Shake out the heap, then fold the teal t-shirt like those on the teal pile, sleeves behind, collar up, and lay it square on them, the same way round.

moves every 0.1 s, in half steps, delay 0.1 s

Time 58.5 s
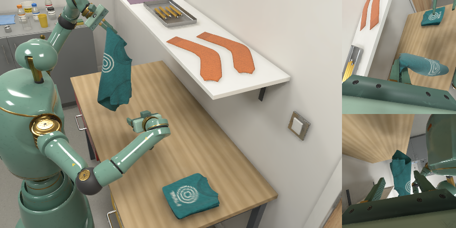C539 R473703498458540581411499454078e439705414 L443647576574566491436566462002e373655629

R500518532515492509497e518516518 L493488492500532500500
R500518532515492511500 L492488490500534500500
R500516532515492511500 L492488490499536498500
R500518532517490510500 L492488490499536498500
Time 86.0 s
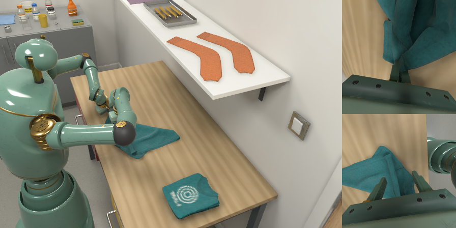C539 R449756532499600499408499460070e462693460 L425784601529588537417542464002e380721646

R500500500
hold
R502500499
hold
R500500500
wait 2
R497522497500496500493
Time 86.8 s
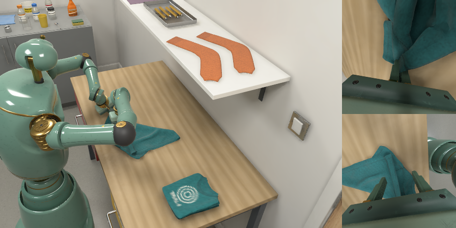C539 R450756532499600499408499460070e462693460 L425784601529588537417542464002e380721646

R495546493500492500485
R494566490500486500500
R495572487502484499493
R492578486502482499500
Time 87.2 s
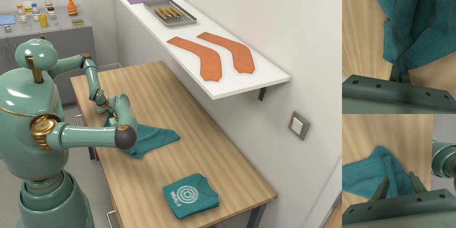C539 R449767530499600499412499453048e463698460 L425784601529588537417542464002e380721646

R493578488500484500493
R494570490500486500500
R494556491502488499500
R495540493
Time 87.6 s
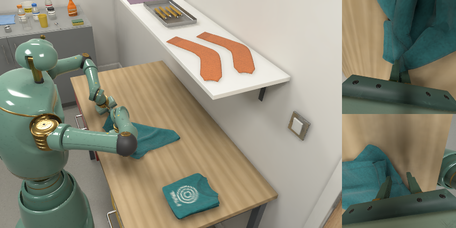C539 R448782528500600499417499444041e463706460 L425784601529588537417542464002e380721646

R497528497
R499520498
R499524498498500501500
R499526498
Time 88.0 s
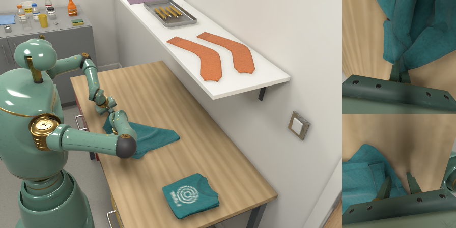C539 R448786528502600501418502442040e463709459 L425784601529588537417543464002e380721646

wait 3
R499524498
hold
hold
R499514498
R499506498
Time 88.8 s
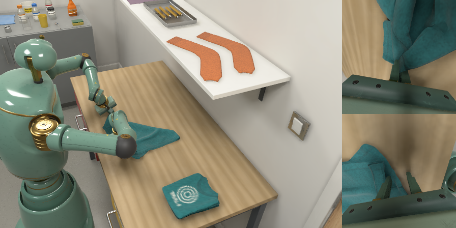C539 R448786528503600501418503442040e463709460 L425784601529588537417543464002e380721646

hold
hold
hold
hold
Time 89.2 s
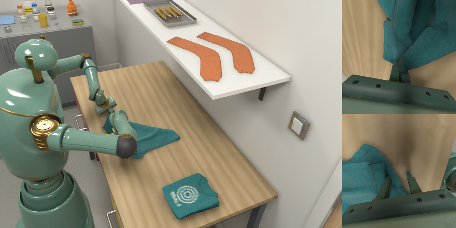C539 R448786528502600500418501442041e463709460 L425784601529588537417542464002e380721646

R499506498499500503493
hold
hold
hold
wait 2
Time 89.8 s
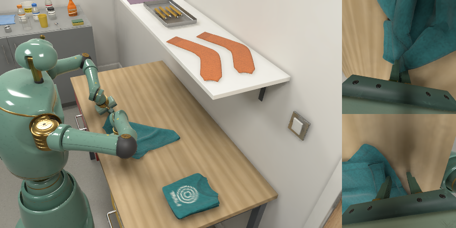C539 R448786528501600501419501442034e463709459 L425784601529588537417542464002e380721646

R497506499498500501493
hold
R497506499499500503493
hold
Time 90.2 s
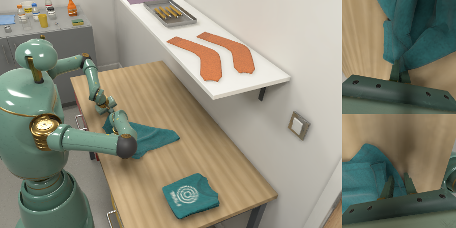C539 R448786528502600501419502442020e463709460 L425784601529588537417542464002e380721646

R497506497499500503493
hold
R497506497498500501495
hold
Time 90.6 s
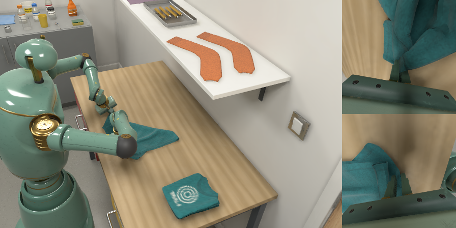C539 R448786528501600501419501442007e463709459 L425784601529588537417542464002e380721646

R497506497499500503495
hold
hold
hold
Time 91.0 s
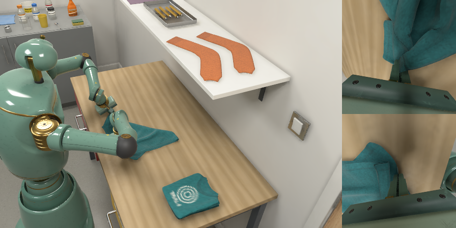C539 R448785528501600501419501442002e463709459 L425784601529588537417542464002e380721646

R502492499501504497500 L502486499
R505474502506506493500 L506470500
R509456505513508490500 L508456499501500497500
R509444505516508487500 L506450500502500495500
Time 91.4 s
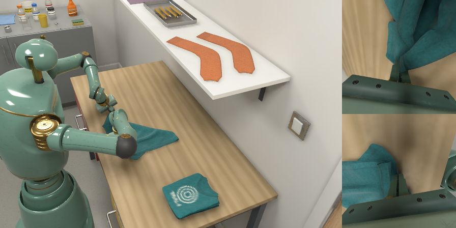C539 R449782528504600504417505444002e463708459 L426780601529588537417543464002e381719646

R509434507517510484500 L509440501502500495500
R510432509517510484500 L512438502502498495500
R508456503511508491500 L506460500
R503482501 L502484499502500499500
